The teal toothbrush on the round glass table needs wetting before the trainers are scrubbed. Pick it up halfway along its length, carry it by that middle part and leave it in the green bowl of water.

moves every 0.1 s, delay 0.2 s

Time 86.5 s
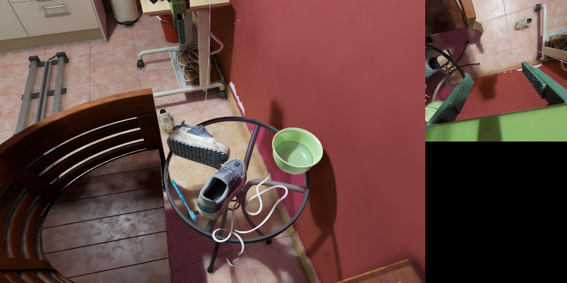C552 R465647496500600500474500596104e369531460

hold
B500496497
B500485490
B500471479
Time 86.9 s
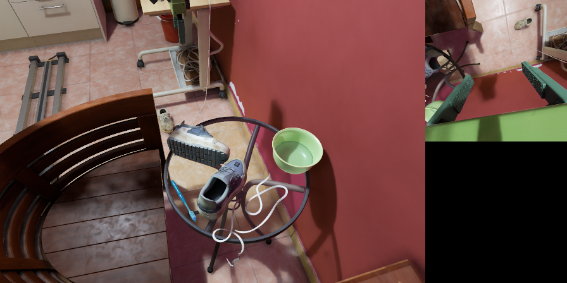C552 R465647495500600500474500597104e369531459

B501458470
B502449464
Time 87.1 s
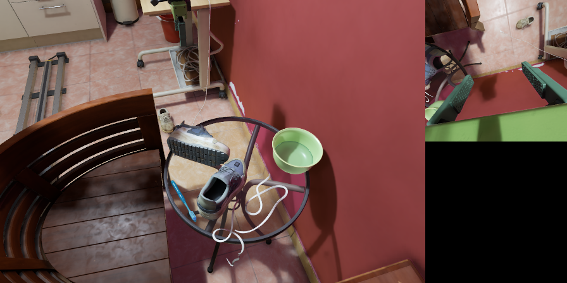C552 R469647484500600500476500597104e372531450

B503444461
B505444460
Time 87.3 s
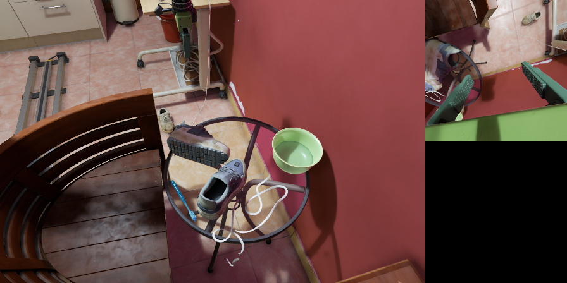C552 R476647461500600500482500598104e377531433

B506449463
B506458470
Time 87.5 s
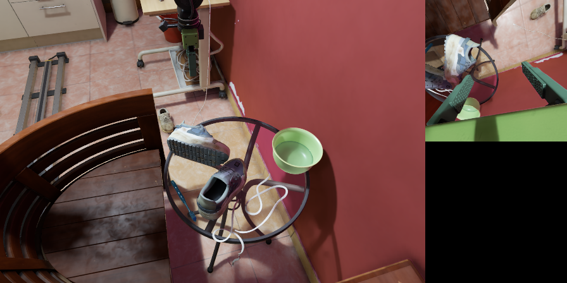C552 R482647434500600500488500599104e382531412

B505471479
B503485489
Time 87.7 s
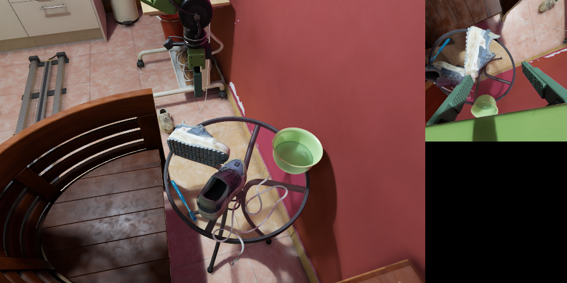C552 R487647413500600500492500600104e386531396

hold
hold
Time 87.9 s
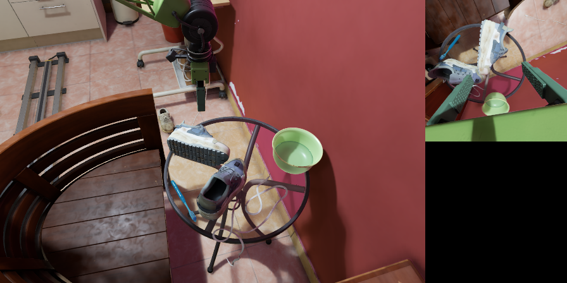C552 R489647404500600500494500600104e388531389

hold
hold
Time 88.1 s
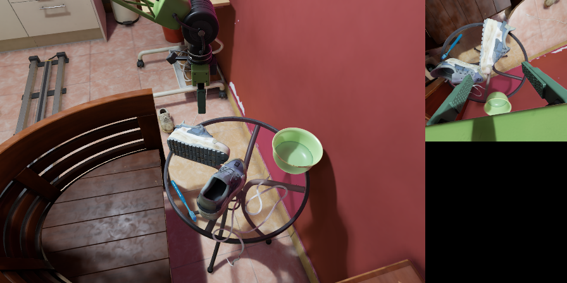C552 R489647405500600500494500600104e388531390

hold
hold
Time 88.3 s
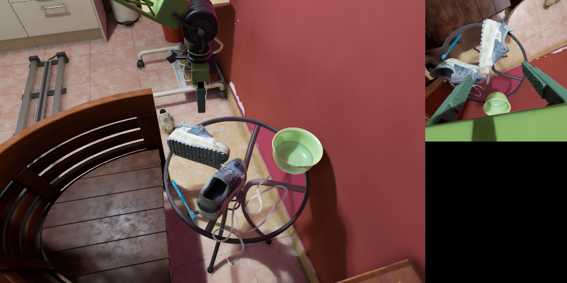C552 R489647405500600500494500600104e388531390

R498505494499496501500
R495510488497492502500
R493513484495488503500
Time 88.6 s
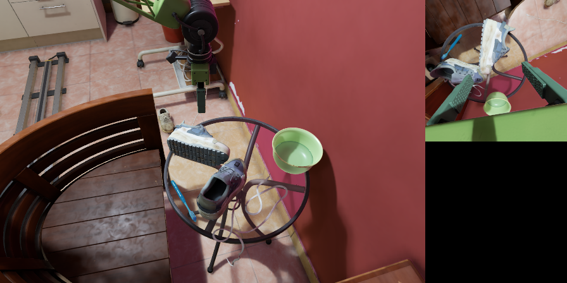C552 R489647405500600500494500600104e388531390

R492514483494486503500
R492515481493484503500
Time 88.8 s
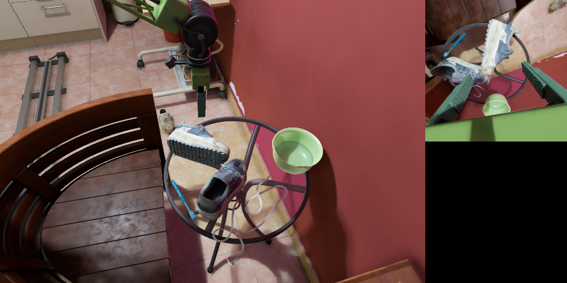C552 R488650402498600497486503599104e388531389

R493516480493483504497
R493516480493483504500
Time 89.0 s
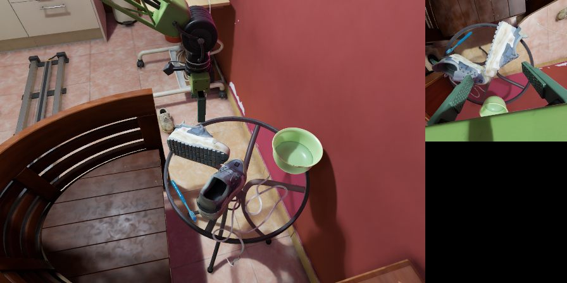C552 R486653398497600492475507597104e389532389

R493517480493483504492
R493515481493483504500
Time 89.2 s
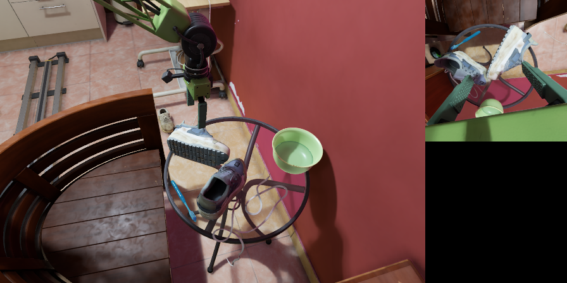C552 R485656394495599487463511592101e390533389

R493515481492483504492
R493515480492483504500
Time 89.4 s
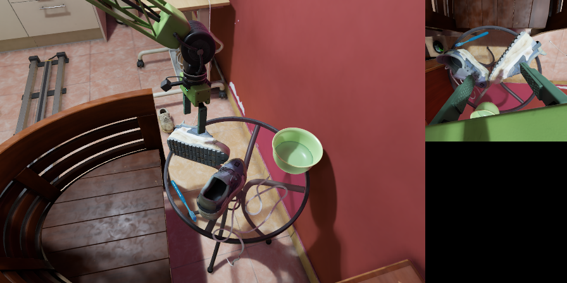C552 R483661388495598480448515584096e391535388

R493515480493483504490
R494515480493483504500
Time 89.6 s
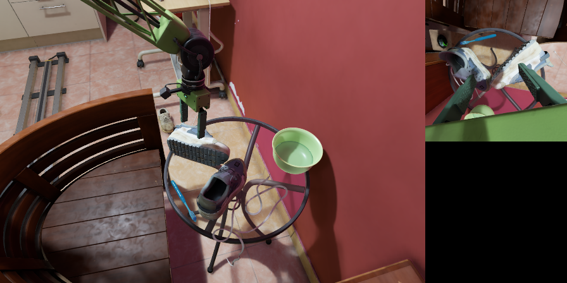C552 R481664384495596473437518576088e392535388

R494515481493483503488
R494515481493483503500
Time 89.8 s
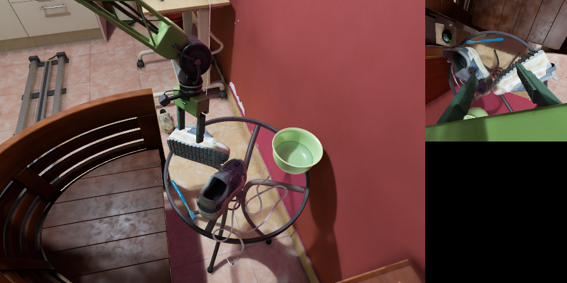C552 R480667380496595468428520566079e393536388

R495516481493483504486
R495517481493483504500
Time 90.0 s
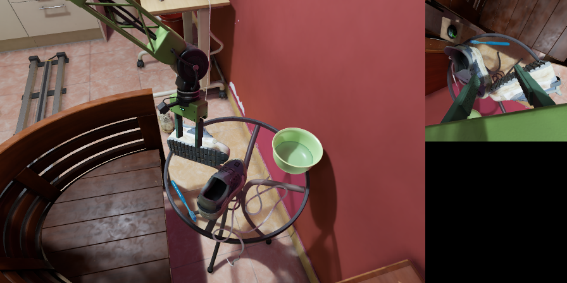C552 R479670377498593464422521558068e393536388

R495516482493483504485
R495515482493483504500
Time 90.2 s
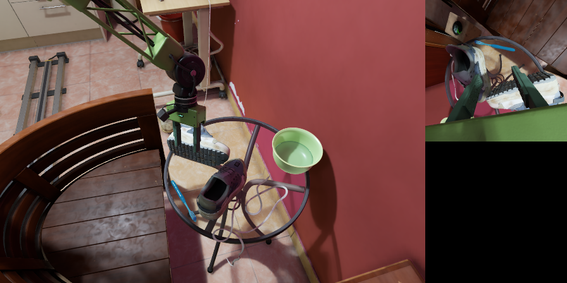C552 R478673373500591459414521547057e393537388

R496516482493483504486
R497516482493483503500
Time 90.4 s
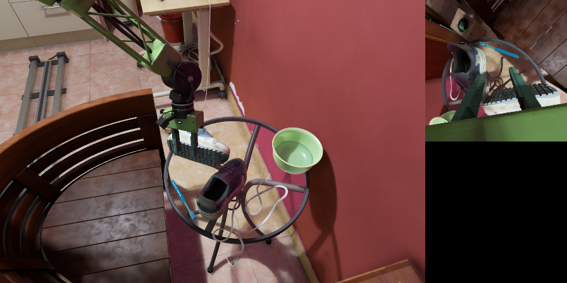C552 R477678368504589454407520531046e395539387

R496516483493483503490
R497517483493483504500
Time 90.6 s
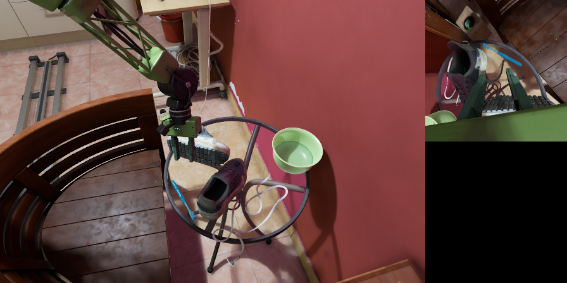C552 R477680365507587451404519521036e395539387

R497517483493483504496
R497517484492483504500
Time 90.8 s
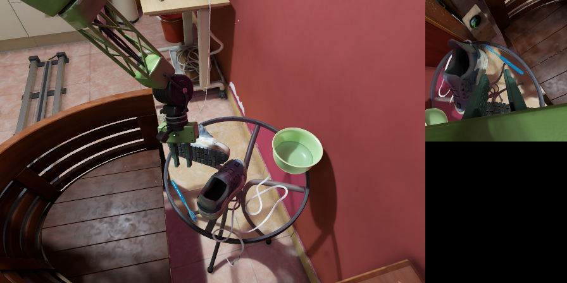C552 R476684361511584448402518508029e396540386

R498517485493483503500
R499518485493483503500
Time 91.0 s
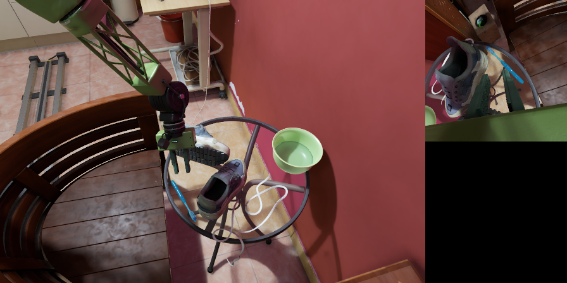C552 R475688357517581444401514491025e398543385

R499519485493483504500
R500519486493483504500
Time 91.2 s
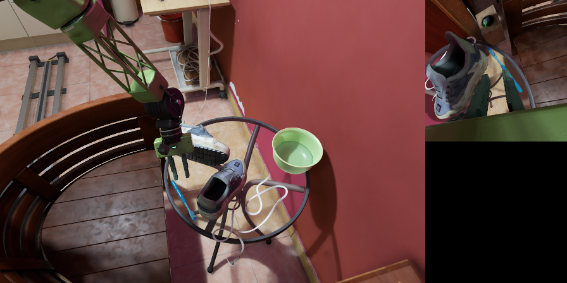C552 R475692353522579442403511478025e400545384

R501519487493483503500
R501519489494485503500
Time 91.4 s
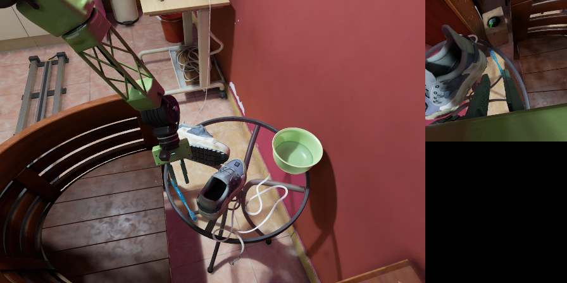C552 R475696350527576441406507466025e401547383

R502518491495488503500
R502517492497493502500
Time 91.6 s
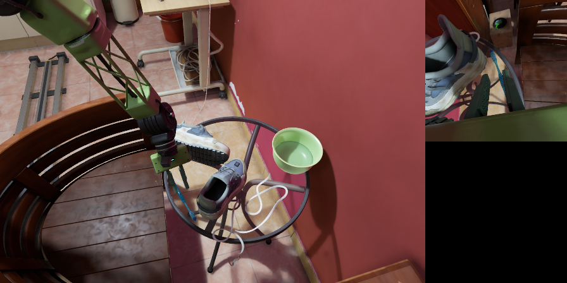C552 R475700348532574441411503455025e403550381

R502516494499497500500
R501509497
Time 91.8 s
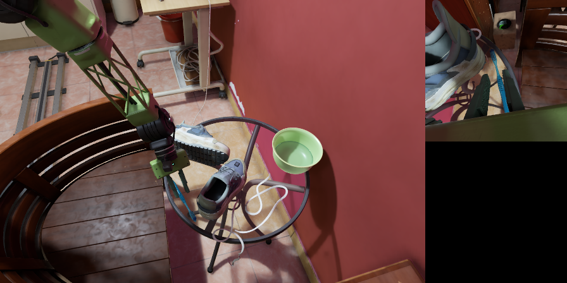C552 R476704346534573441414500449025e405553380

R500503499
hold
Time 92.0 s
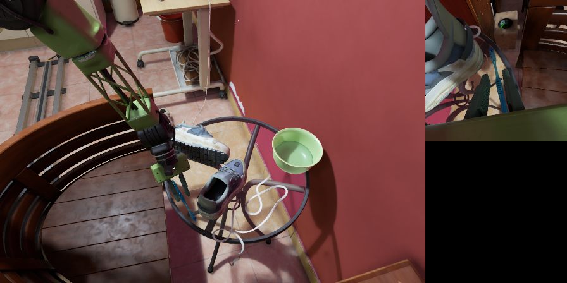C552 R476706345535573442414500449025e406554380

hold
hold
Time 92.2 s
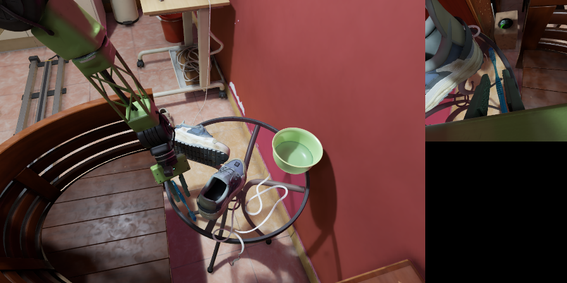C552 R476706345535573442414500449025e407555379

hold
R500499501
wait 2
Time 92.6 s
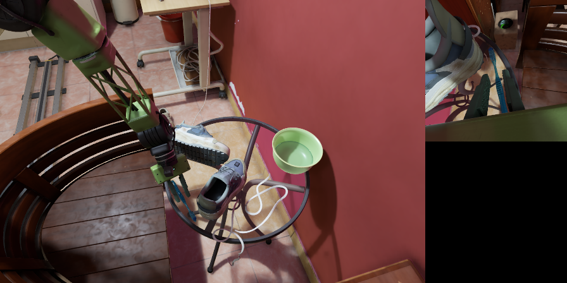C552 R476706346535573442414500449025e407555380

hold
R500501500
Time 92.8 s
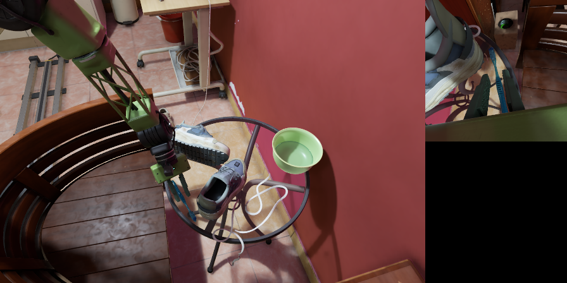C552 R476706346535573442414500449025e406555380

R500503500
R500505500
R500506499
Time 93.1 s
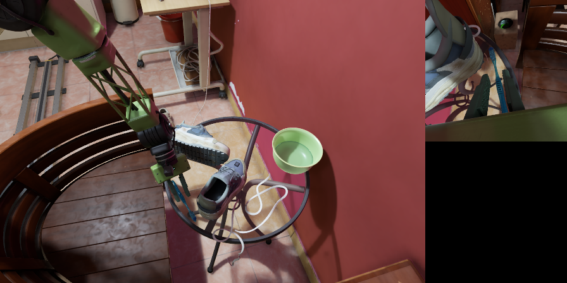C552 R476707346535573442414500449025e407555380

R500506499
R500506500
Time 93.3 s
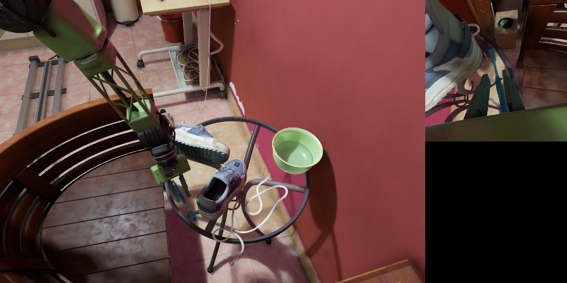C552 R476708346535573442414500449025e407556380

R500505500
R500505500
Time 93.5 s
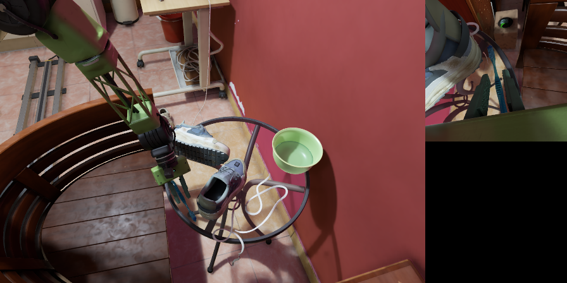C552 R476709345535573442414500449025e408557380

R500505500
R500506500
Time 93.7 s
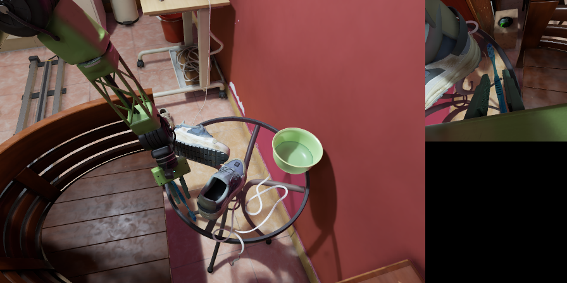C552 R476710345535573442414500449025e408558380

R500506500
R500506500
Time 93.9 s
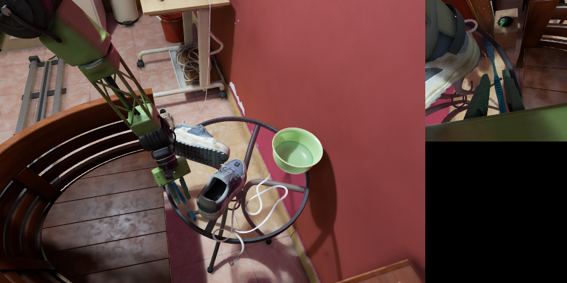C552 R476711346535573442414500449025e409558380

R500500500
hold
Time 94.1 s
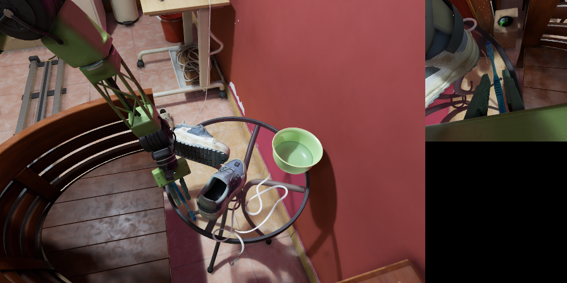C552 R476712345535573441414500449025e409559380

hold
hold
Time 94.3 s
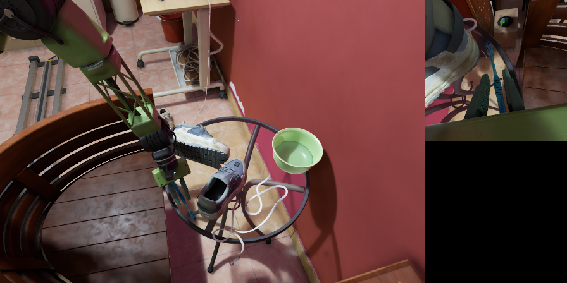C552 R476712345535573441414500449025e409559380

R500500501
hold
R500500500500500500481
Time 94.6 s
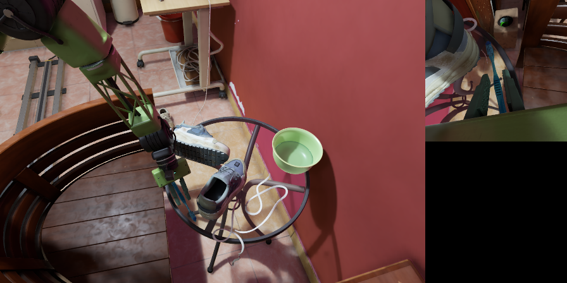C552 R476712345535573442414500449025e409559380

R500501500
R500501499
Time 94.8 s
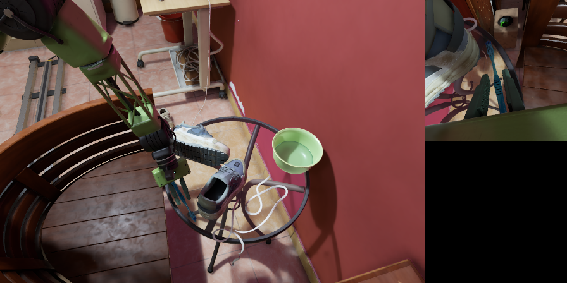C552 R476712346535573442414500449025e409559380

hold
hold
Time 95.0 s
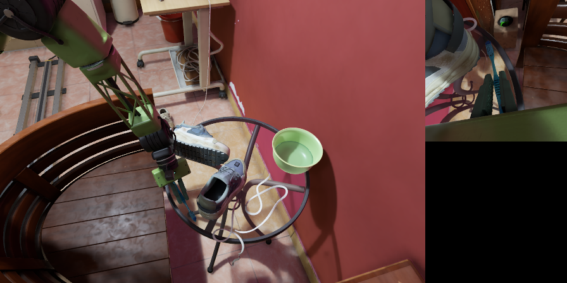C552 R476712346535573442414500449011e409559380

hold
R498489498
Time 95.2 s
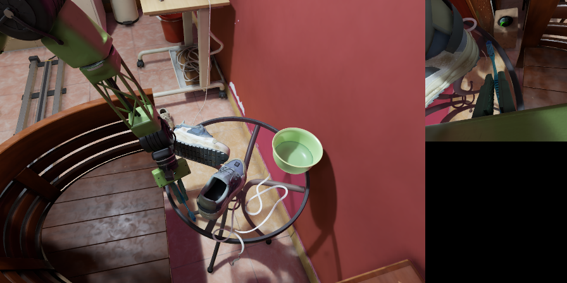C552 R476712345535573442414500449010e409559380

R495475497
R493460495501500500500
R493452495503501499500
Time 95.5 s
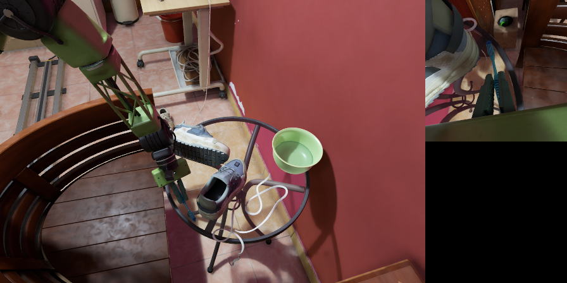C552 R476711345535573442414500449010e409558379

R496446497505501498500
R501445500508501498500
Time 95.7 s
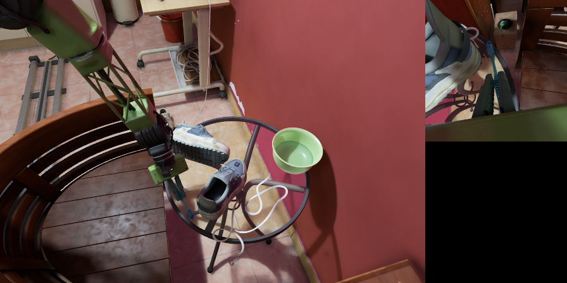C552 R474700344535574442414501449010e401547377

R510447503510502497500
R517449506510502496500
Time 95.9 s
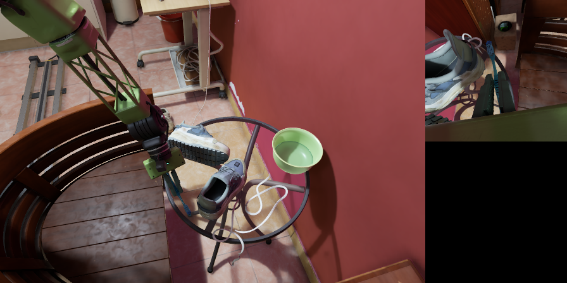C552 R473689344536575445414505449010e394537375

R527455512510501497500
R537461517510501497500
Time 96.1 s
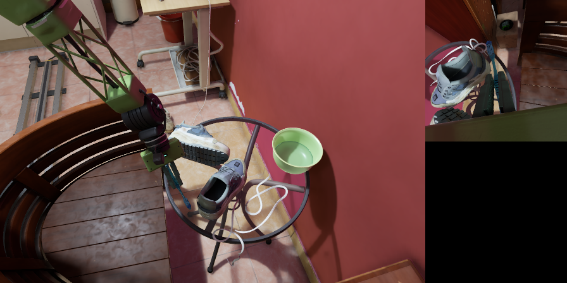C552 R476677344537579451413511451010e388529374

R544471520510502496500
R548478523510501496500
